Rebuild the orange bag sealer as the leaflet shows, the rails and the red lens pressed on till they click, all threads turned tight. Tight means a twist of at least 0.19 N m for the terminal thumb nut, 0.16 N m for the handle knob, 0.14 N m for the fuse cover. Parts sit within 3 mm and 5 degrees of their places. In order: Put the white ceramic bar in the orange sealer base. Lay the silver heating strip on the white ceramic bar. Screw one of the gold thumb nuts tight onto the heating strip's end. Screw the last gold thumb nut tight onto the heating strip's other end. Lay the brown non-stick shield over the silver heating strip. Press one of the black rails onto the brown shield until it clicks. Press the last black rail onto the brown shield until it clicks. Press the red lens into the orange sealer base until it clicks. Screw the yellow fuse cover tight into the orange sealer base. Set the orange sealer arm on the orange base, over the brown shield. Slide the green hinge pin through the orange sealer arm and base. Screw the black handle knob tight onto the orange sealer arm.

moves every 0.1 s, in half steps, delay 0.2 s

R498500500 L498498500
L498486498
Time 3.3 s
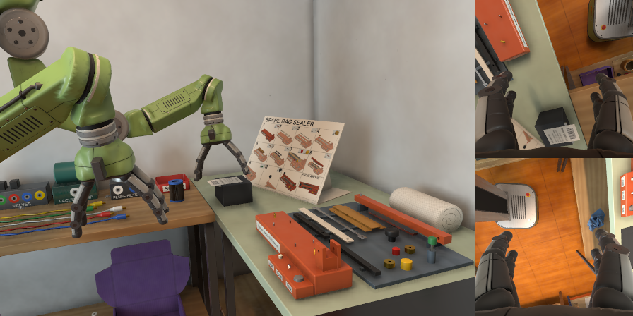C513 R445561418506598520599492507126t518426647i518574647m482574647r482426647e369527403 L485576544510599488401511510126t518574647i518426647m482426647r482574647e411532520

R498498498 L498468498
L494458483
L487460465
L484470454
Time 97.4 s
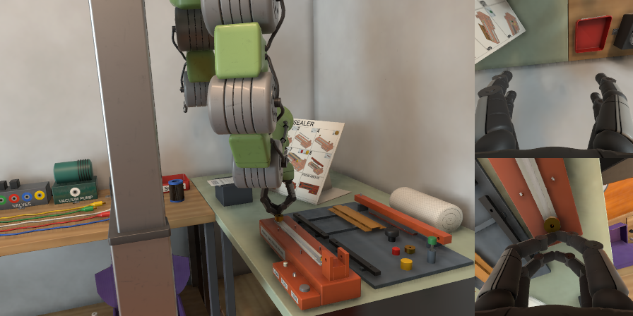C513 R524598519500600501400500510000t517499640i518507643m482505641r482496641e508546443 L465535662498597526401501486126t518574647i518426647m482426647r482574647e473507575

Rt501481506i500513503m500515505r500484505
Rt501479506i500514502m500517504r500482504
Rt501476506
Rt501475506
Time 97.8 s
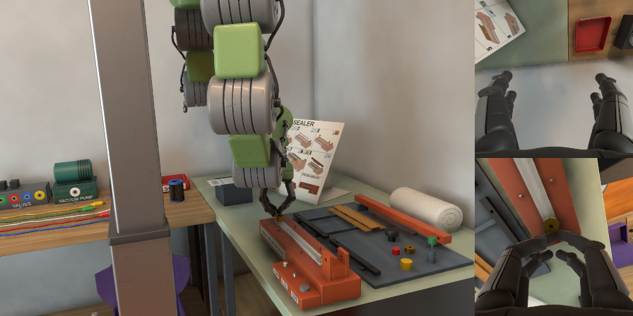C513 R524598519500600501401499510003t516496641i518515646m482514646r482487646e508546443 L465535662498597526401501486126t518574647i518426647m482426647r482574647e473507575

Rt502475506m500502500r500498500
Rt502494501
R499500497500496500500t501505500
R496500501501490498500t500508499
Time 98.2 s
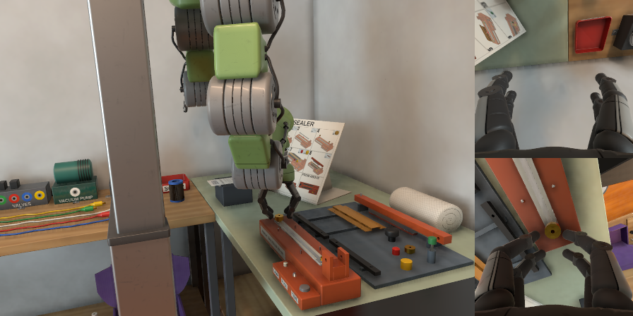C513 R525599517500600500401500510037t518469648i518522646m482522647r482478647e508546442 L466535661498597526401501486126t518574647i518426647m482426647r482574647e473507575

R494500500501482498500
R495498496500474500500
R496498494500470500500t500501500
R496500494500468500500t500501500
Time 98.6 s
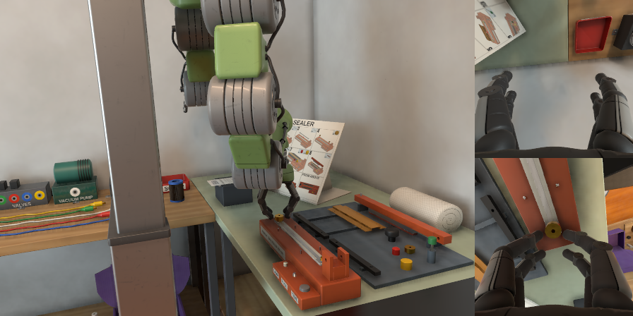C513 R524599517500600500400500500030t518476647i518522646m482523647r482478647e508546442 L465535662498597526401501486126t518574647i518426647m482426647r482574647e473507575

R495500496500466500500
R495498496500466500500
R494498498500466500500
R492498497500468500500
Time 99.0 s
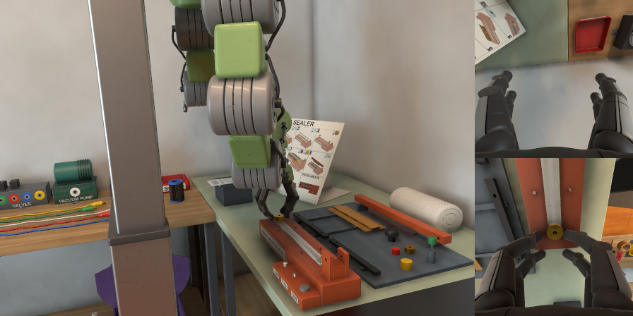C513 R523599517500600500403500475029t518477647i518522646m482523647r482478647e508546442 L465535661498597526401501486126t518574647i518426647m482426647r482574647e473507575

R493500495500468500500
R496500494500466500500
R495498496500468500500
R495498496500470500500
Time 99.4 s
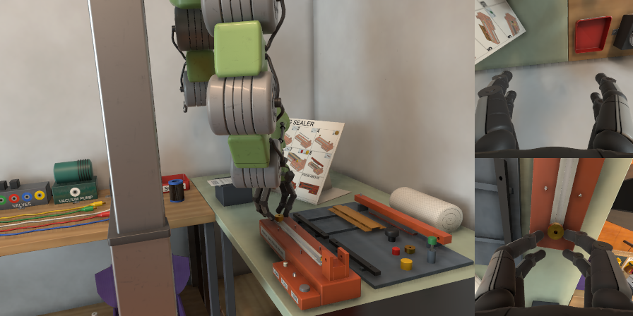C513 R522599517500600500413500451029t518477647i518522646m482523647r482478647e507545441 L465535661498597526401501486126t518574647i518426647m482426647r482574647e473507575

R497500497500476500500
R497500497502484501500i500499500
R499498497502490501500
R499498497500494500500
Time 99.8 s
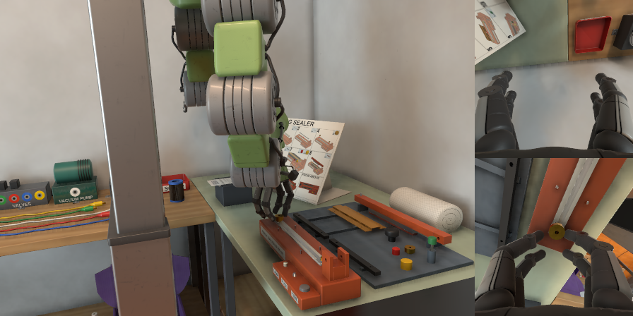C513 R521599516500600500424500435030t518477647i518524647m482523647r482478647e507545441 L465535661498597526401501486126t518574647i518426647m482426647r482574647e473507575

Ri500498500
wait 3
Ri500497499
hold
hold
R501500498
hold
Ri500497499
hold
R500498494
